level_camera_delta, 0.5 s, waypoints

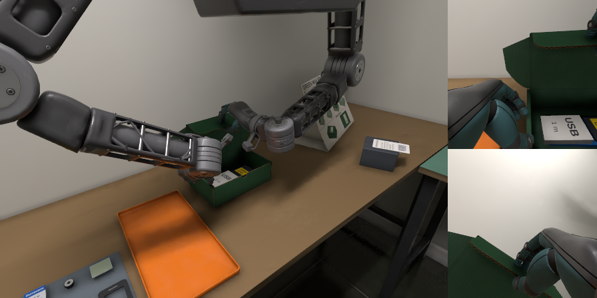R -9 296 745, -47 60 65, -34 -80 49, 16, tips 16 32 124, 26 62 127, 10 65 126, -10 41 58. L -78 420 623, 26 87 43, 81 4 -58, 31, tips 15 -24 124, 24 -70 126, 6 -70 125, -10 -40 66. Base. Camera 513, -2 46 89, 100 4 0

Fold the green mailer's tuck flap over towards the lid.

R498524504488500491518t499491500i496510498m496506499r500499508 L500510500500501503506t492505501i500499499m500499500r500500500 B500500501
